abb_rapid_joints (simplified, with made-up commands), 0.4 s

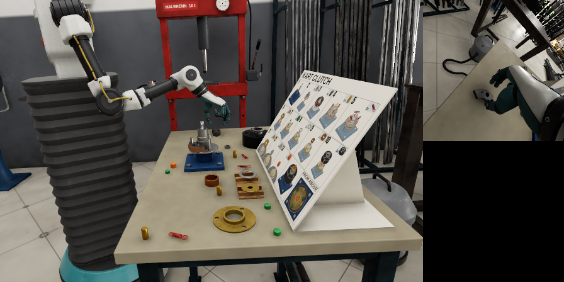R joints 9 15 99 3 -72 21, 488 -345 902, 0 0 -100, 95 -31 0, 41, tips 15 19 124, 24 75 126, 6 75 126, -10 40 66, -21 39 60. Torso joints 443. Base. Camera 42 -1312 1185, 37 87 -32, 91 -41 -5
MoveAbsJ [8.6,15.3,98.9,3.0,-72.5,20.5], v10, fine, tool0;
g_MoveTo 41.5;
Set_thumb [15.1,18.5,124.4];
Set_index [24.0,75.1,125.5];
Set_middle [6.1,74.9,125.6];
Set_ring [-10.0,39.8,66.3];
Set_little [-21.1,39.3,59.9];
Set_torso [443.1];
Set_base [0.0,0.0,0.0];

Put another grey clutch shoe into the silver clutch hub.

MoveAbsJ [7.8,14.7,95.4,2.5,-68.2,20.4], v40, fine, tool0;
g_MoveTo 41.9;
Set_thumb [15.2,18.3,124.3];
Set_index [24.0,75.6,125.5];
Set_ring [-10.1,39.9,66.4];
Set_little [-20.7,39.5,59.5];
Set_base [0.1,0.2,0.0];
